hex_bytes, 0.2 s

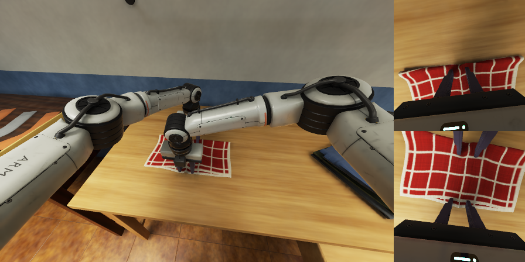R -43 472 293, 2 99 16, 99 0 -13, 40. L -21 473 445, 0 100 1, 99 0 -12, 38. Base. Head 0 42. Camera 1287, 0 67 74, 100 0 0

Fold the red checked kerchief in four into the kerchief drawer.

8027FB801802807800B5580080380F800800800B44800800800800800
